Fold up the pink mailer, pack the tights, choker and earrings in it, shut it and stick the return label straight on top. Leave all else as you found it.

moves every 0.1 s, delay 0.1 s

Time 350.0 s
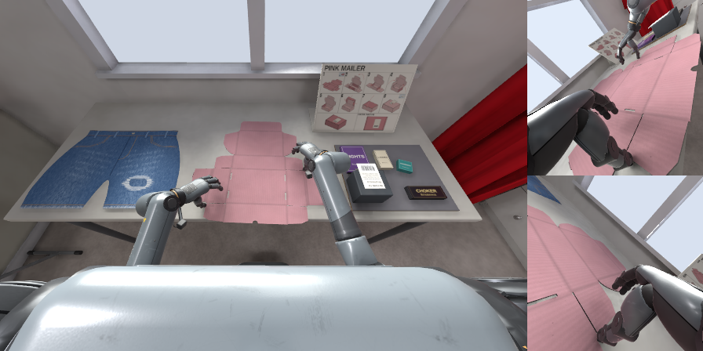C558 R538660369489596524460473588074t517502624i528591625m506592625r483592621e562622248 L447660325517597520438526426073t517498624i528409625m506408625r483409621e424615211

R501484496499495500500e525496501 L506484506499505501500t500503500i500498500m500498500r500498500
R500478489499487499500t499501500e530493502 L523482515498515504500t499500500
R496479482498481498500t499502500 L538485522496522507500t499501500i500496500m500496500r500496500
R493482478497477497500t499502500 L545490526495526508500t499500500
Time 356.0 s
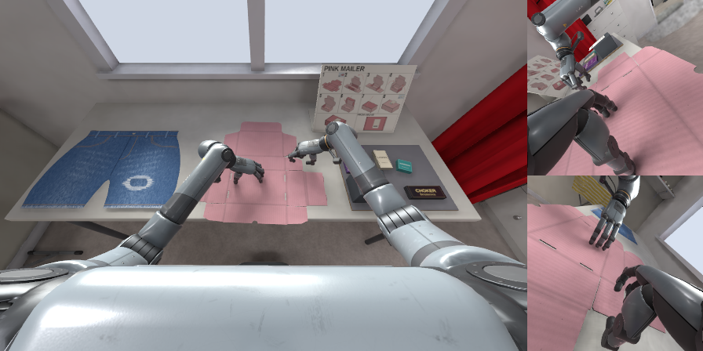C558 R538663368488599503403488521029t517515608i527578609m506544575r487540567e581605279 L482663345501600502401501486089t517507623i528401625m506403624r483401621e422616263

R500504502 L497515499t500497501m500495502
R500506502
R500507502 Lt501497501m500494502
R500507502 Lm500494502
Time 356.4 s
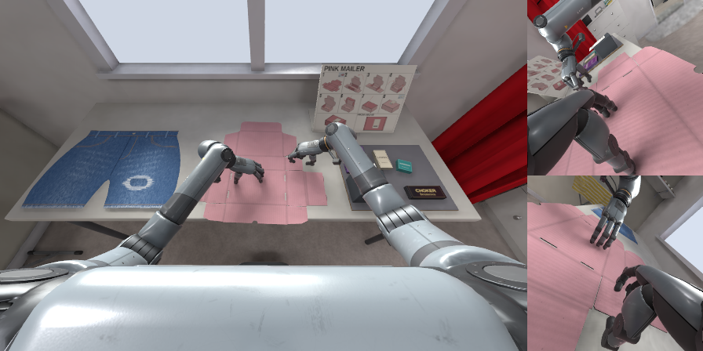C558 R538664368488599503403488521029t517515608i527578609m506544575r487540567e581606279 L482663346501600502401502486088t517507624i528401625m506403624r483401621e422616264

R500507502 Lm500493502
R500507502 Lt501497500
R500507503 Lm500492501
R500508503
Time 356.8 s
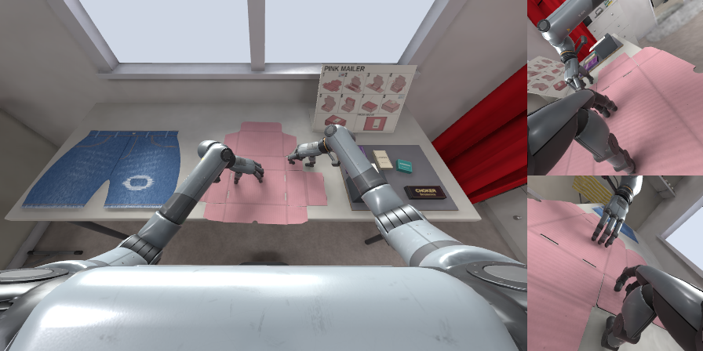C558 R538667368488599503403488521029t517515608i527578609m506544575r487540567e580606279 L482663346502600502401502486088t517506624i528401625m506403625r483401621e422616264

R500502502 Lm500492501
L499515500m500492501
hold
Lm500491501
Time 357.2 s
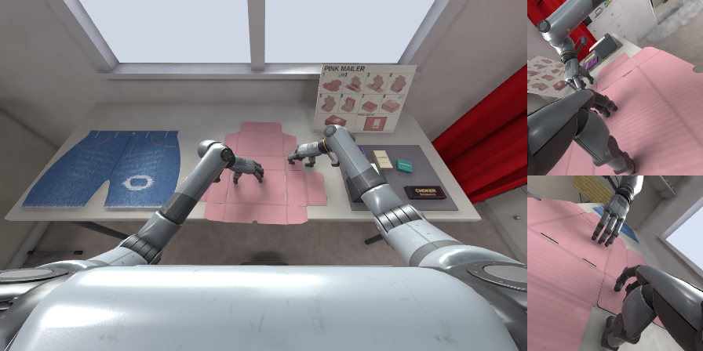C558 R538667368488599503403488521029t517515608i527578609m506544575r487540567e580606279 L482663346502600502401502486088t517506623i528401625m506402625r483401621e422616264

Lm500491500
Lt500496501m500490500
hold
R499503502
R497503502 Lm500490500
R495503503t500499500
R494503503 Lm500490500
R494503502 Lm500490500
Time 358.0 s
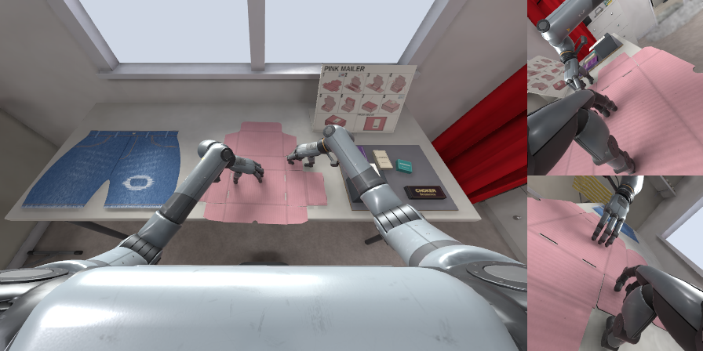C558 R537667368488599503403488521029t517515608i527578609m506544575r487540567e580606280 L482663346501600502401502486088t517506623i528401625m506401624r483401621e422616264

R493503502
R493503502
R494503503
R501503502t500501499
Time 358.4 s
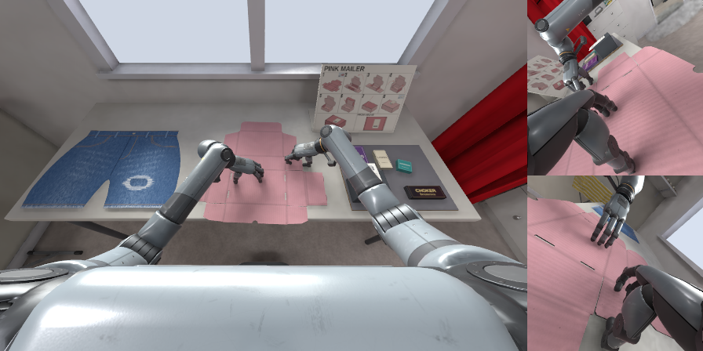C558 R535667368489599503403488521031t517514608i527578609m506544575r487540567e579606280 L482663346501600502401501486088t517506623i528401625m506401624r483401621e422616264

Rt500502499 Lm500490500
Rt500502499
hold
Lm500490501
Lt500497501
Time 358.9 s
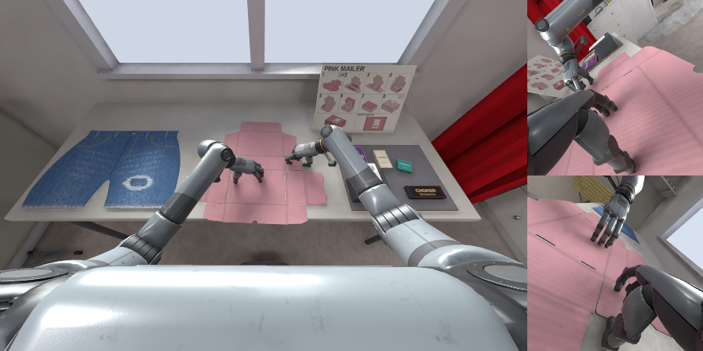C558 R535667368488599503403488521029t517515608i527578609m506544575r487540567e579606280 L482663346501600502401501486088t517506623i528401625m506400624r483401621e422616264

R498503503
R495503505499499501500
R493503506
hold
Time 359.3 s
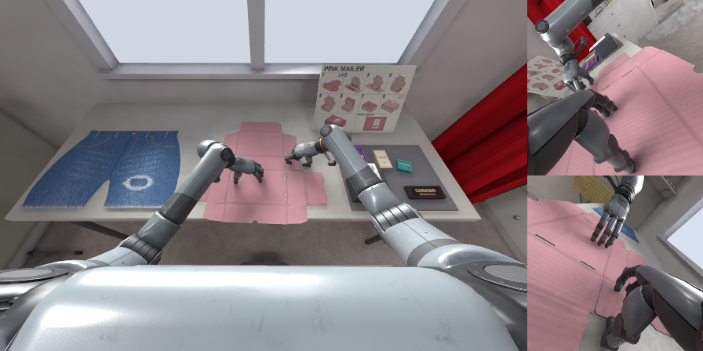C558 R535667369488599503403488521030t518514608i527578609m506544575r487540567e578606281 L482663346502600502401502486088t517506624i528401625m506400625r483401621e422616264

R494501504
R494496504
R493491504 L499515499m500491500
R493486504t499503499 Lt500497501
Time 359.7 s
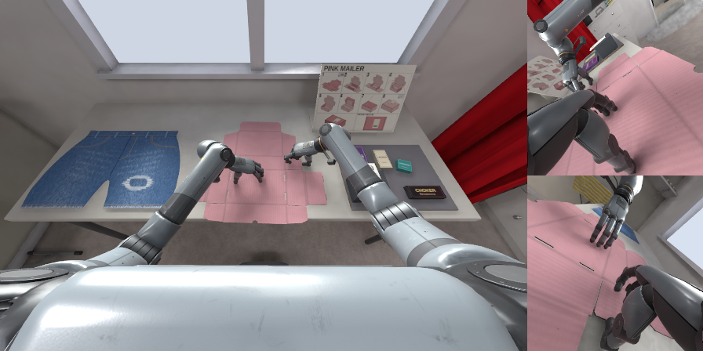C558 R534665369488599502403488521031t517513609i527578609m506544575r487540567e578606281 L482663346502600502401502486090t517506624i528401625m506398625r483401621e422616263

R491484503 Lt500494501i500502500m500499500
R488483503t499504498 Lt500489502i500505501m500503500
R487484503 L500515498t500483502i499508501m500505500
R485486503t500505498 Lt500483502m500506501
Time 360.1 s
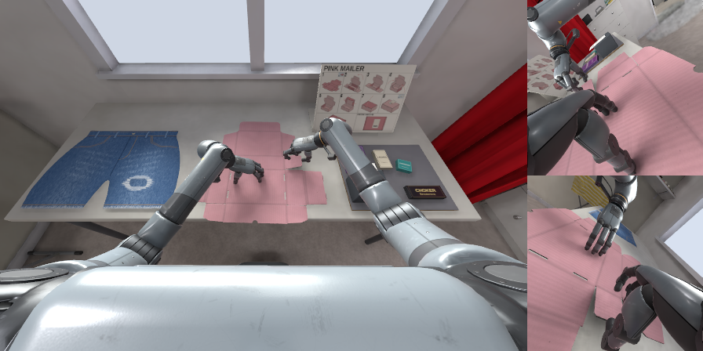C558 R532658369488599503403488521031t517514609i527578609m506544575r487540567e579605280 L482663346501600502401501485089t517507624i528404625m506398624r483401621e422616263

R485490503 Lt500486502i500504501m500505501
Lt500489502i500502501m500504501
R496503502 L498515498t500492501i500501500m500503501
R508507502 Lt500494501i501500500
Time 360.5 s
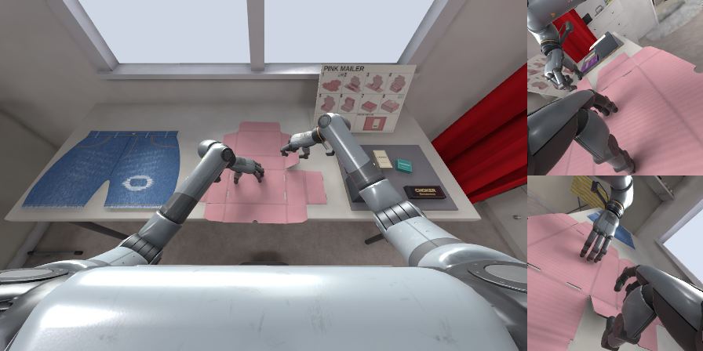C558 R529653369489599503403488521029t517515608i527578609m506544575r487540567e579605281 L482663346501600502401501485088t517506624i528405626m506398624r483401621e422616264

R517510502t500503499
R522511502t501500500 Lt500495501i500499500m500502501
R520514501t500498501 Lt500496501
R513519500t500497501 L498515498t500497501i500499500
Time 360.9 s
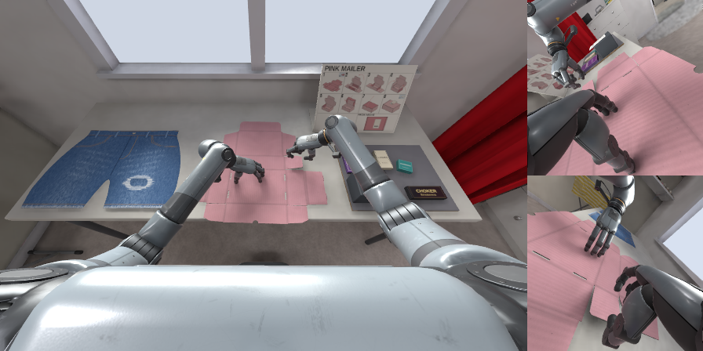C558 R537657369488599503403487521026t517518607i527578609m506544575r487540567e581605280 L482663346501600502401501486088t517505624i528404625m506398624r483401621e422616264

R506522501 Lm500502501
R501521502
R496516502 Lt500494501i500499500m500502501
R491509502 Lt500492501i500501500m500503501
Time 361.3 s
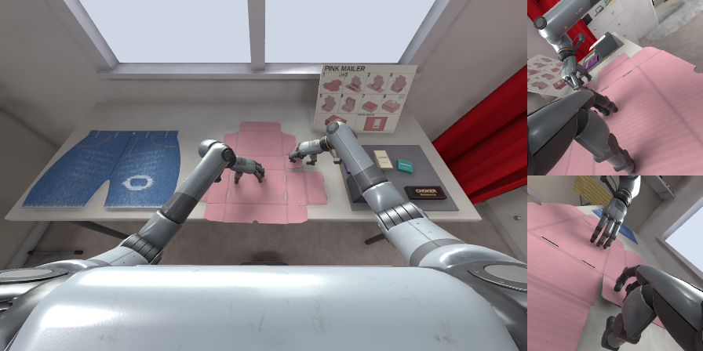C558 R539665369487599502403487521029t517515608i527578609m506544575r487540567e580605280 L482663346501600502401501486088t517506624i528405626m506398624r483401621e423616264

R488503503 Lt500491501
R487500503 Lt500492501
R486497502500500501500i500499500 L497515498t500493501
R485491502500500502500 Lt500495501i500499500m500502501
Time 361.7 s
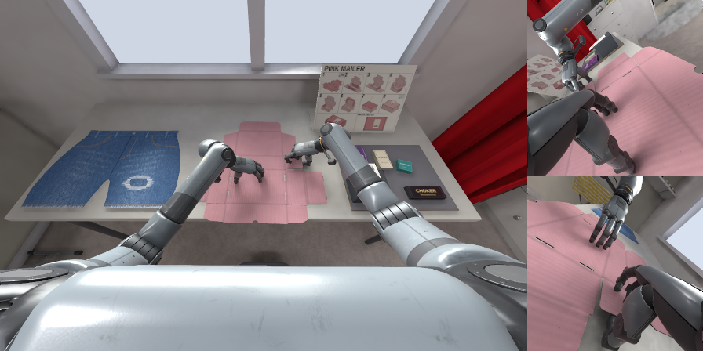C558 R534666369487599503403487521029t517515608i527577609m506544575r487540567e578605281 L482663346501600502401501486088t517506623i528405625m506398624r483401621e423616264

R485486502500500503500t500501500 Lt500496501
R484482502500500503500t501504499i500496499m500500499r500500499 Lt500497501i500498500
R484482502500500504500t501509499i500492498m500500497r500500497 Lm500501501
R483484502501500505500t501515497i499487496
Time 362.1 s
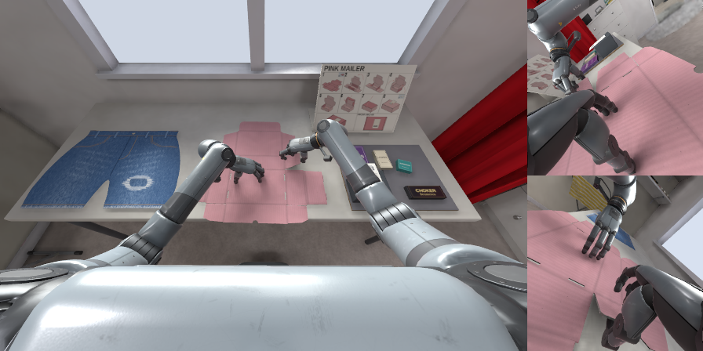C558 R527659369483599503404483521026t517517607i527574608m506544574r487540566e577606280 L482663346501600502401501486088t517506624i528404626m506398624r483401621e422616264

R483488502501500506500t501514497i499489496m500500497r500500497 Lt500495501i500500499m500502501
R482491502501500508500t501513497i499491497m500500497r500500497 Lt500493501i500501500
R481494502502500509500t500504499i500498500m500500497r500500497
R479498502502500510500t501508497i500498500m500500497r500500497 Lt500495501
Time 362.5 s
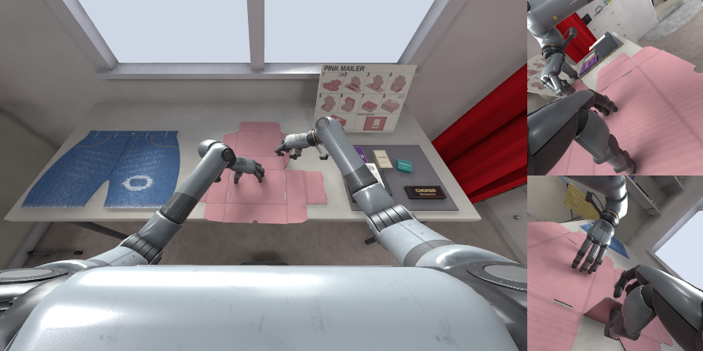C558 R519653369473596505406472520010t517526607i525561604m506545571r487540562e576607280 L482663346501600502401501486089t517506624i528404625m506399624r483401621e422616264

R477503503502500511500t501506497i500502501m500500497r500500497 Lt500496501i500499500
R477510503502500510500t501507498i500493499m500500497 Lt500497501m500501501
R477513502502500509500t500504500i500497501m500500497r500501497
R480514502501501507500t499494504i500504505m500499507r500499506 Lt500496501
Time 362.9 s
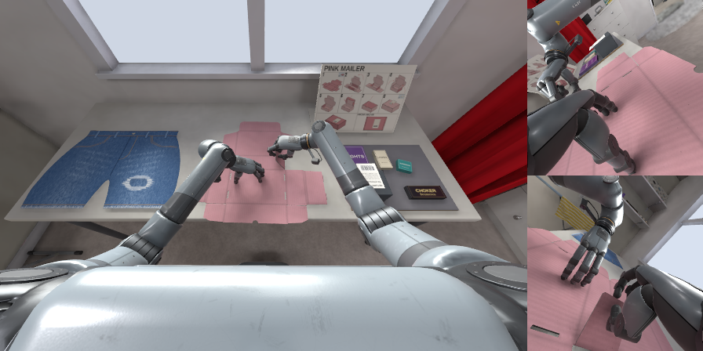C558 R509654369458591508411458519001t518534604i525559605m506545567r487540559e571609279 L482663346501600502401501486089t517506624i528403625m506399624r483401621e422616264

R485511502501501504500t499491504i501507504m500499508 Lt500495501i500501500m500502501
R493506502t499491504m500500507 Lt500494501
Rt499494502i500502500r500501504 Lt500493501
R500503502499500500500 Lt500494501
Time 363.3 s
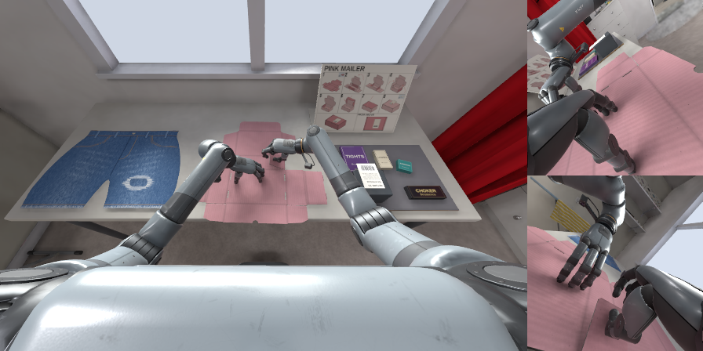C558 R504657369454588510414453519012t517526608i526565609m506544574r487539565e567610279 L482663346501600502401501486089t517506624i528403625m506398624r483401621e423616264

R500502502 Lt500495501
Rt500500501 Lt500496501i500501500
Rt500501500 Li500499500
Rt500502500 Lt500497500m500501501
Rt500502499 Lt500498500
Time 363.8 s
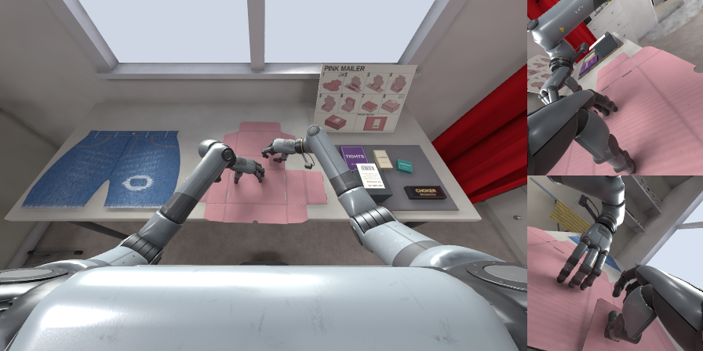C558 R504657369454588509414453519013t517525609i526565609m506544575r487540567e566610279 L482663346501600502401501486089t517506624i528403625m506398624r483401621e422616264

Rt500502499
Rt500502499
R499503503
R499503504t501502499
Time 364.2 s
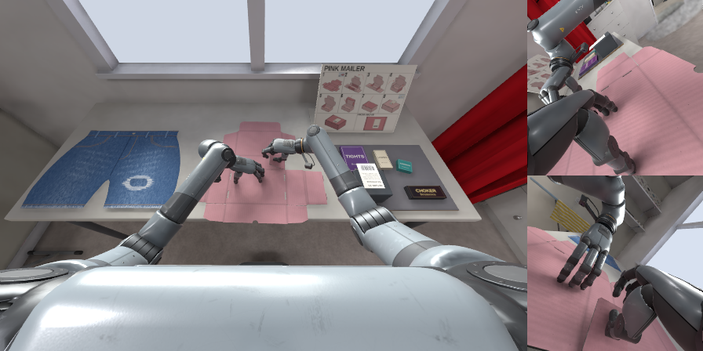C558 R504657369454588509414453519011t517527608i526565609m506544575r487540567e566610279 L482663346501600502401501486089t517506623i528403625m506398624r483401621e422616264

hold
Lt500498501
hold
hold
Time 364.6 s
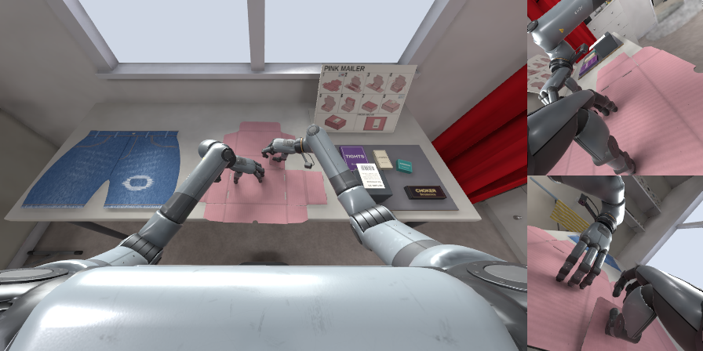C558 R503658370454588509414453519009t518529607i526565609m506544575r487540567e566610280 L482663346501600502401501486089t517506623i528403625m506398624r483401621e422616264

R506495501500500499500t500499501i500501500 Lt500498500
R512487500499500497500t500496501i500503500 Lt500495501i500501500m500502501
R517480500499500495500t500495501 Lt500494501
R518475500499500494500t499495501 Lt500495501
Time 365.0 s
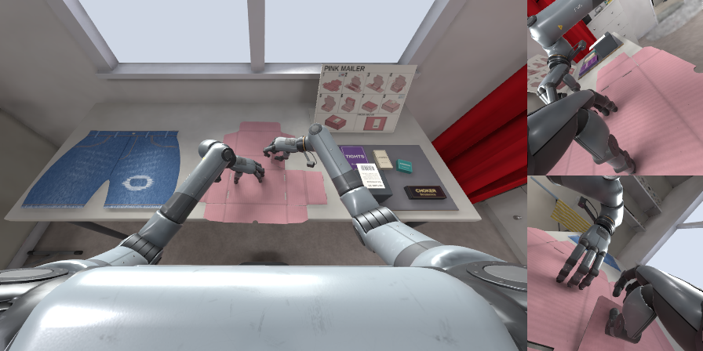C558 R506655370456589509413455519011t518528608i526566609m506544575r487540567e569610279 L482663346501600502401501486089t517506624i528403625m506398624r483401621e423616264

R515474500499500495500t500496500i500503500 Lt500496501i501500500
R511475500498500495500
R511478495497505495500t500497499i500504500 Lt500497501i500499500m500501501
R512482489496512494500
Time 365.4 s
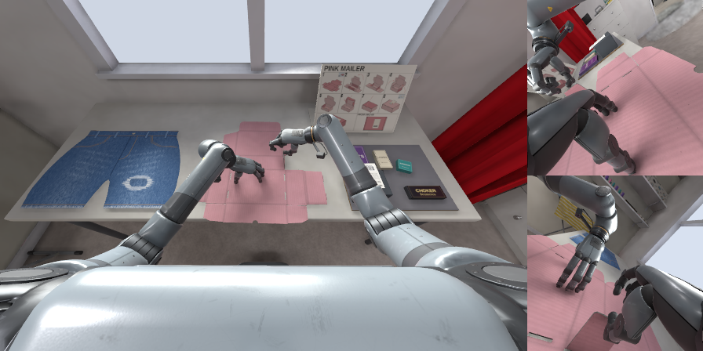C558 R513643369464593508409463520018t517522608i526570609m506544575r487540567e575609278 L482663346501600502401501486089t517506624i528403625m506399624r483401621e422616264

R513491479494519494500t500497500i500503500
R512498473493524494500i500503500 Lt500495501i500501500m500502501
R512501470493526494500t500498500 Lt500492501i500502500m500503501
R511501470494527494500t500498500i500502500e497514454
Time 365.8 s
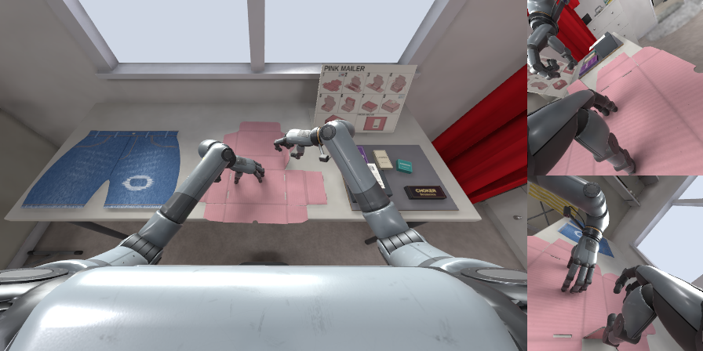C558 R520638360475596509415473546023t517519608i526573609m506544575r487540567e581613264 L482663346501600502401501486089t517506624i528403625m506398624r483401621e422616264

R511502471494527494500e490514456
R511502472493527494500t500498500i500502500e486511461 Lt500494501i500501500
R511502471493527494500e483509463 Lt500495501m500502501
R511503471494527494500t500498500i500502500 Lt500496501i500500501
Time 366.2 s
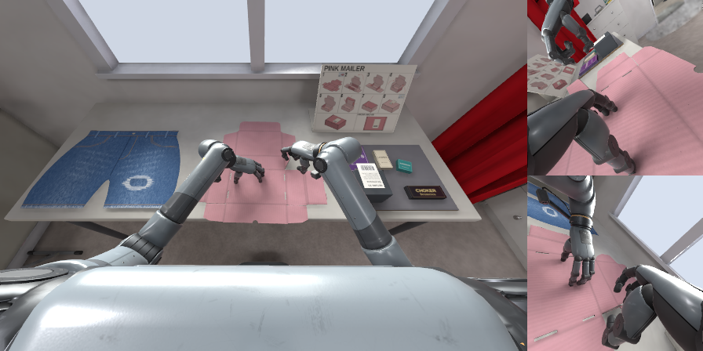C558 R526638346487599508440486579026t517517608i527576609m506544575r487540567e578619245 L482663346501600502401501486089t517506624i528403625m506398623r483401621e422616264

R508505468495527494500i500501500
R503509463498527495500 Lt500497501i500499500
R492516457505525496500 Lt500496500i500500499
R482521454511522498500e476482426 Lt500492501i500502500m500503501
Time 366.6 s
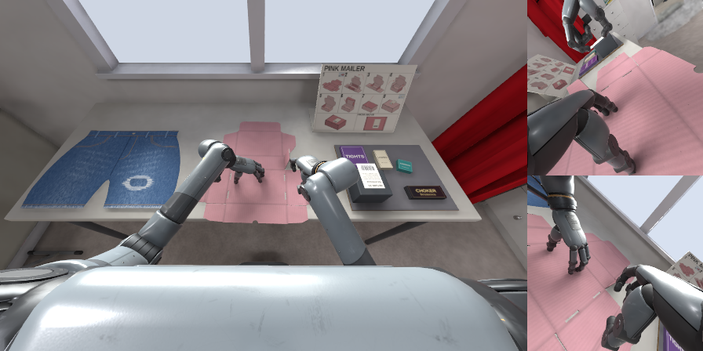C558 R530639331497600506477493597029t517516608i527577609m506544575r487540567e569620226 L482663346501600501401501486089t517506624i528403626m506398624r483401621e422616264

R475523452515519499500e487473429
R471526454517515499500e502472446 Lt500494501i500501500
R472530459515511499500e505478465 L498515498t500496501m500502501
R475535465513509500500e502486479 Li500499500
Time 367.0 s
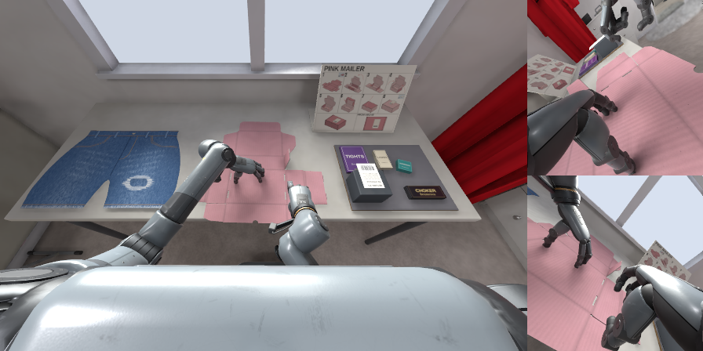C558 R522647311504596528507472596029t517516608i527577609m506544575r487540567e564611198 L482663346501600502401501486089t517506623i528403625m506398623r483401621e423616264

R483538478508506500500 Lt500497501
R492539492503502500500
R498533500
R500527502
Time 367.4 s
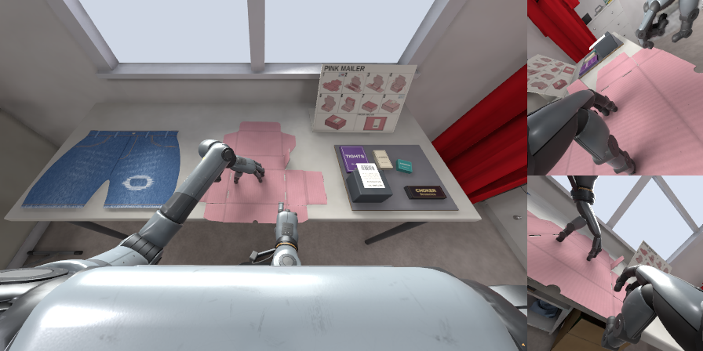C558 R515661301508591540516459590029t517516608i527577609m506544575r487540567e564608194 L482663346501600502401501486089t517506624i528403625m506398623r483401621e423616264

R501516502
hold
hold
hold
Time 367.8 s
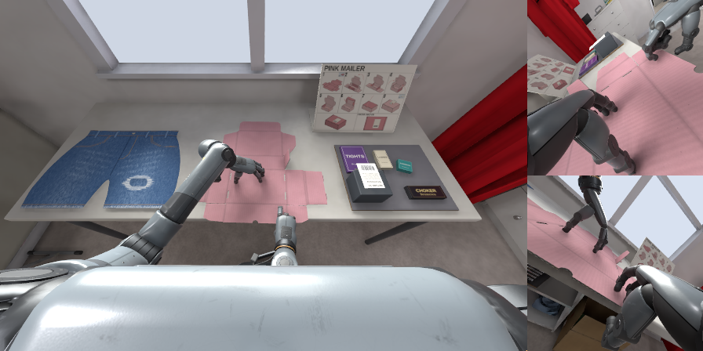C558 R514668301507591540516459590029t517516608i527577609m506544575r487540567e565609196 L482663346501600502401501486089t517506624i528403625m506399623r483401621e423616264

hold
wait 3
R499500507
R499500513
R499500517
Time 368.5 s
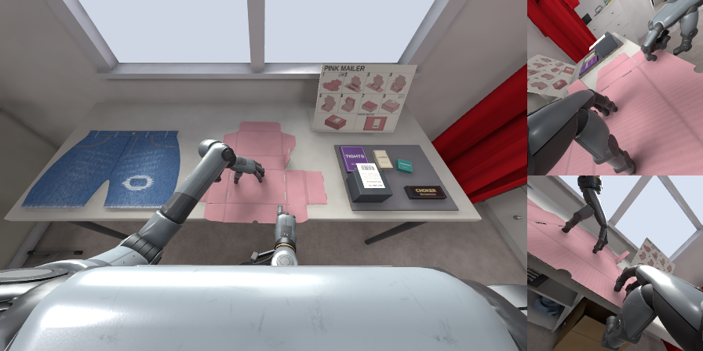C558 R514668303507591540516459590029t517516608i527577609m506544575r487540567e565610196 L482663346501600502401501486089t517506624i528403625m506399624r483401621e423616264

R500499517500500501500
R500493512
R499486507499500500500
R500483508497500500500
